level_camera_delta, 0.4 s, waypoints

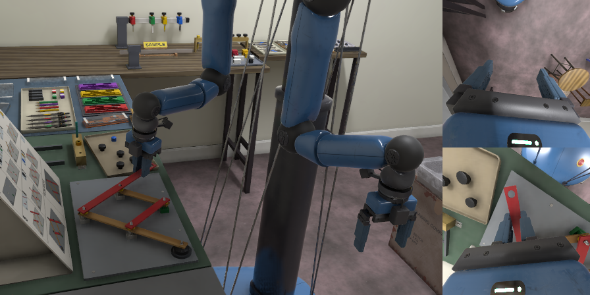R -181 745 1295, -8 98 16, 85 15 -50, 20. L 405 666 904, 0 100 0, 97 0 25, 94. Base. Camera 1604, 3 45 89, 100 -7 0

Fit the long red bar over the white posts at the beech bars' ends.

R498504502500500501480 L500500500500501499500 B500501500
